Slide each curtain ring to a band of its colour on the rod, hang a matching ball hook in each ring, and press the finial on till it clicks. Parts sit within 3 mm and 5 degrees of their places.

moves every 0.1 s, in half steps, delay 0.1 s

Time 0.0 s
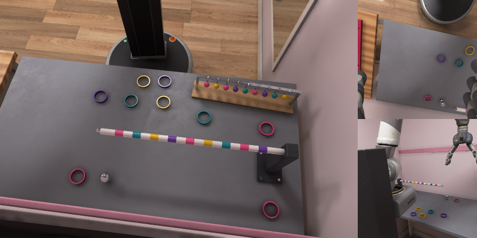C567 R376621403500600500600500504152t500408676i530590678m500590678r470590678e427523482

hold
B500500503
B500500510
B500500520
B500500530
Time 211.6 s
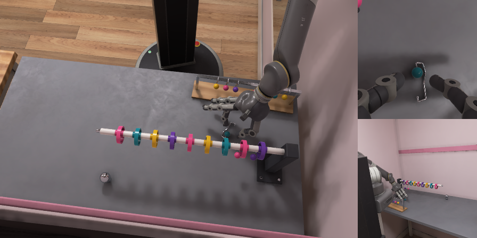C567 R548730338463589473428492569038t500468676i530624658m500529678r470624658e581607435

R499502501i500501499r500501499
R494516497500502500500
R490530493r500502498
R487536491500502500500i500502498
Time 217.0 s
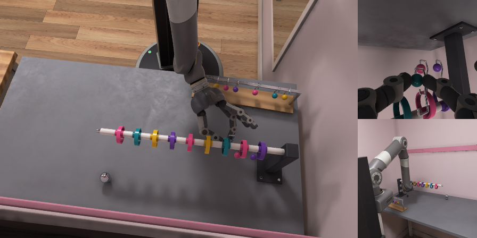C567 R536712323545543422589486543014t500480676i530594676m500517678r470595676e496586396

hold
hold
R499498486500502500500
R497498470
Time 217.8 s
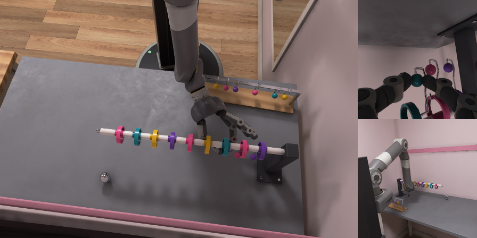C567 R535712315543542420590485541014t500480676i530594676m500517678r470595676e496588395

R481500494
R482502499498500496500
R487506502498500496500
R493512502500500494500
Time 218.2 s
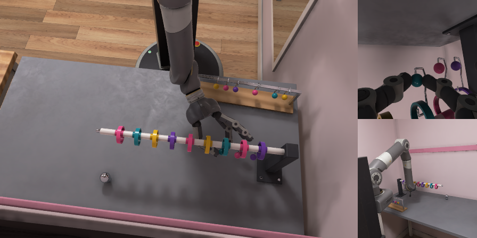C567 R531713314544540420590483540014t500480676i530594676m500517678r470595676e493589395

R497516500500500494500
R499518501498500496500
R501512501500500497500
hold
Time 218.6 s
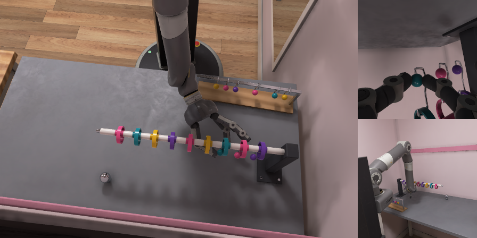C567 R530716314545538419589480540014t500480676i530594676m500517678r470595676e490593393

R500500500
hold
Rt500508497m500489496
Rt500503499m500496499
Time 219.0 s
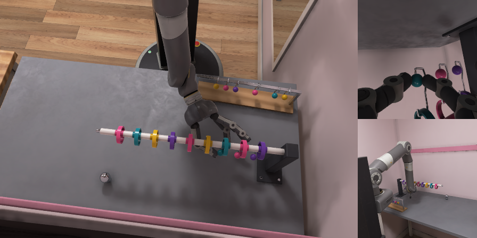C567 R530716314545539420589480540014t500480676i530594676m500517678r470595676e490594393

R499500501t500499500m500501500
Rt500498500m500502500
R497498506t500496500m500503500
R491490519t500495500m500504500
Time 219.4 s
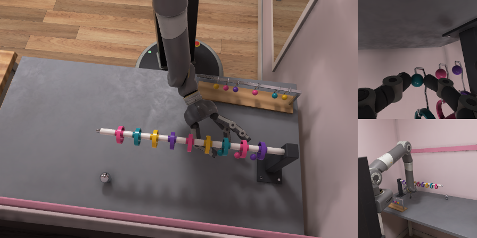C567 R530716315545539420589480540018t500478676i530594676m500520678r470595676e490594393

R483482533500498500500t500492500i500514493m500508500r500514493
R482476549501488501500t500494500i500517491r500517491
R490472561503476503500i500517490r500517490
R500470568506466503500i500516489r500516489
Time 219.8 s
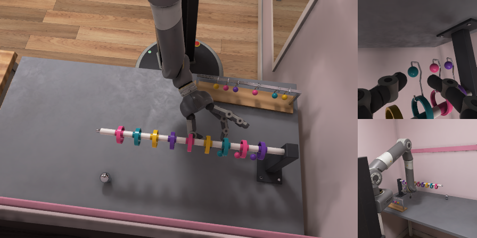C567 R527712323550540423587480546033t500471676i530608669m500527678r470608669e487589395

R506472571507458504500i500513490r500513490
R509474570510454507500i500510492r500509493
R507478569512452511500
R507482563515454513500r500504496
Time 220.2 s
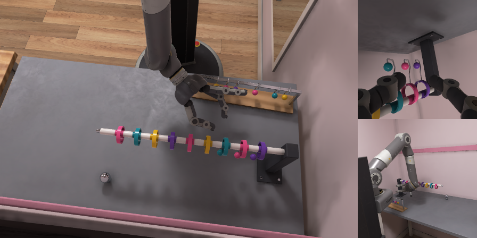C567 R529705341571548448567480572034t500470676i530623658m500528678r470622659e486577403

R508488556518456516500r500503497
R507494549518458519500
R505496545519460523500r500504497
R506498541521464527500e562476516
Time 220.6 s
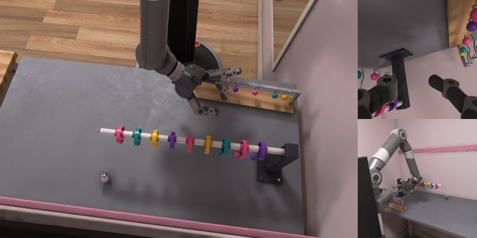C567 R530704352575561474547478585035t500470676i530624657m500528678r470622659e490572406

R506498538521468530500r500502498
R507498534521470533500
R509498532520474537500
R510496534519478542500
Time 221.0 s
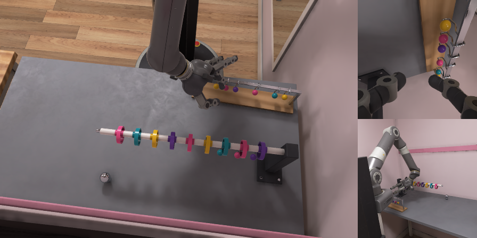C567 R531704362562578501532473591035t500470676i530624657m500528678r470625656e503567410

R512498538515478543500
R512500543509478543500
R511500548505478545500
R512500546502478542500
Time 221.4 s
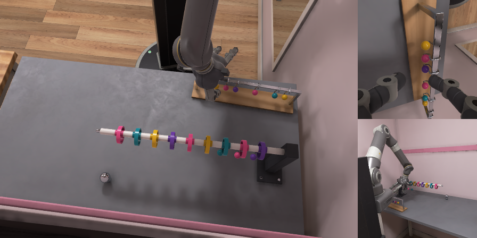C567 R533704371533593517526474593035t500470676i530624657m500528678r470625657e520562417

R512500541502480537500
R507502534501484528500
R507502525500488521500
R503500514499494513500
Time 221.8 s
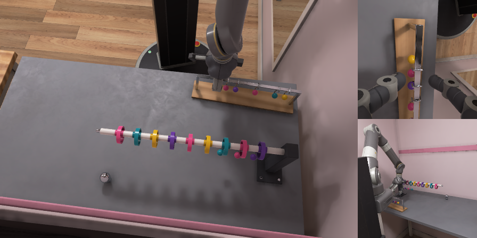C567 R534704380508598520519478596035t500470676i530624657m500528678r470625657e534560427

hold
hold
hold
R500518500
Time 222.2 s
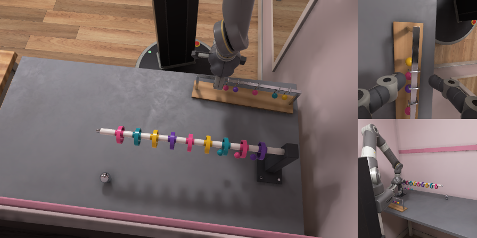C567 R534704381504598520518479596035t500470676i530624657m500528678r470625657e538560429

R500534500
R500540500
R500536500
R500522500
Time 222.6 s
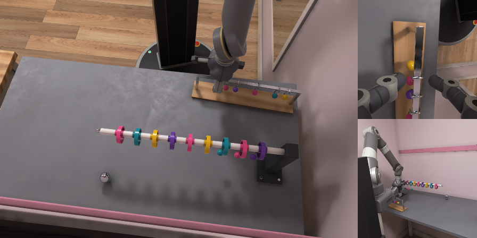C567 R534711381504598521518479596035t500470676i530624657m500528678r470625657e539564425

hold
hold
hold
Rt500505500m500495500
R499500501
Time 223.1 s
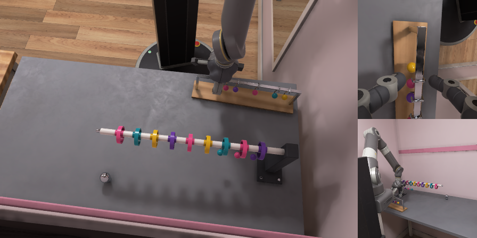C567 R534713381504598520518479596034t500470676i530624657m500528678r470625657e540565424

Rt500505500m500495500
Rt500505500m500495500
Rt500505500m500495500
Rt500505500m500495500
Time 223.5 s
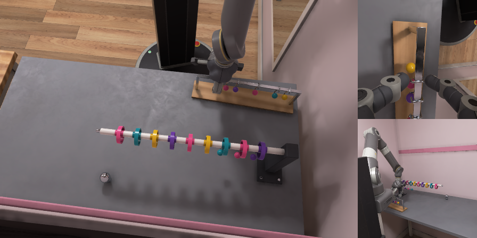C567 R534713381504598520518479596022t500476676i530624657m500522678r470625657e540565424

Rt500501500m500498499
Rt500503499i500499501m500494498r500498502
Rt500506498i500493506m500490496r500493506
Rt500507497m500487495r500493506
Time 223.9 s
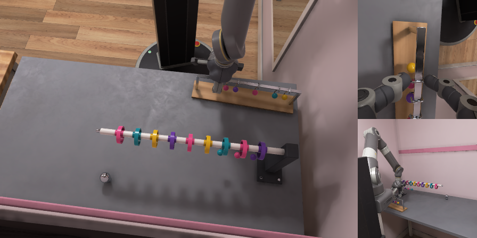C567 R534713381504598520518479596020t500478676i530624658m500520678r470624657e540565424

R500490497504500498500t500507497i500492506m500488496r500492506
R500474497513500498500t500508497i500492506m500488496r500492506
R500468506520500496500i500492506r500492506
R504472520527500495500i500492505r500492505
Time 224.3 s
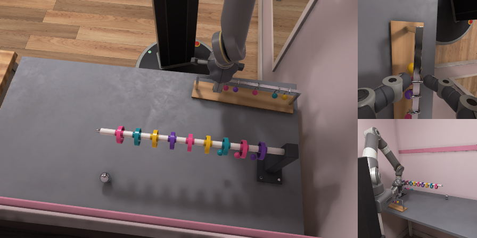C567 R534708381505596528518471594018t500478676i530612667m500519678r470613666e538565423

R504464522525500496500i500492505r500492505
R504444517517500496500i500492505r500492505
R501426511510500498500i500492505r500492505
R493416505i500493504r500492504
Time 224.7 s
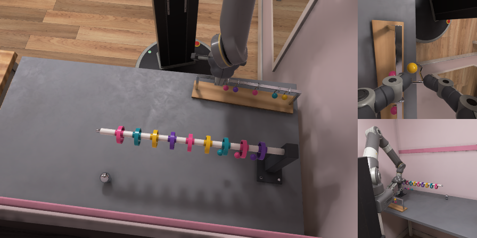C567 R535699385508591540517459589018t500478676i530604672m500519678r470604672e536564423

R466434502500502506500
R424474504498506517500
R394504504497510524500i500498500r500496501
R384520503497510524500
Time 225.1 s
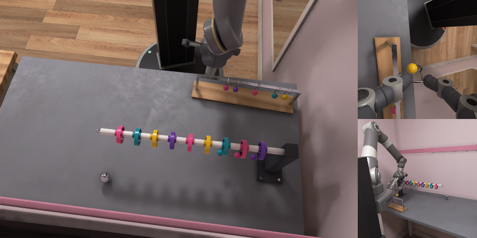C567 R523688386502592540523461589018t500478676i530598675m500519678r470597675e532557430

R382526498495510523500i500498501r500498501
R384528494497512521500i500498501
R385532490494514519500
R387538484494514516500e482528457
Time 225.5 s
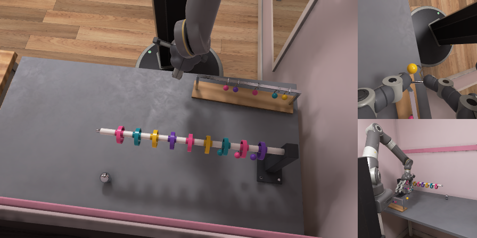C567 R494695385490592537539469587018t500478676i530595676m500519678r470595676e530561423

R389542485492514515500e478532453
R389548488489514517500e494542454
R392550494487512520500e512550454
R395552499485512522500
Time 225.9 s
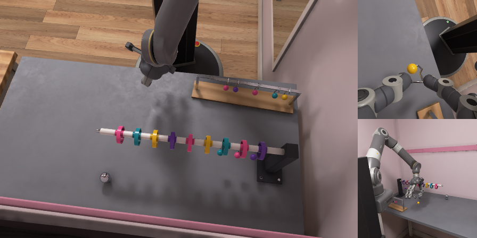C567 R472704383484593534550478584018t500478676i530595676m500519678r470595676e527568415

R397554503486510525500e514560455
R398558505486510525500e516568455
R428562502487506520500e508564461
R470566494492502512500e504554469
